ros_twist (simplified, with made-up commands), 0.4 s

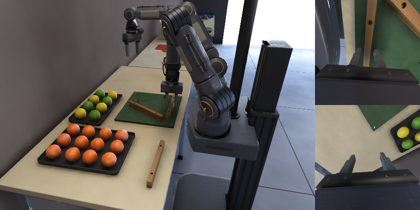R 561 -282 230, 0 0 -100, 50 86 0, 68. L 278 -52 36, 0 0 -100, 100 1 0, 34. Base. Camera 116 1043 628, 19 -86 -48, -98 -22 1

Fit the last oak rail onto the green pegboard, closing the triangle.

right_twist: {linear: {x: -0.001, y: 0.001, z: 0.001}, angular: {x: 0.00, y: 0.00, z: 0.00}}
right_gripper: {position: 0.068}
left_twist: {linear: {x: -0.005, y: 0.162, z: 0.063}, angular: {x: 0.00, y: 0.00, z: 0.58}}
left_gripper: {position: 0.040}
cmd_vel: {linear: {x: 0.000, y: 0.000}, angular: {z: 0.000}}
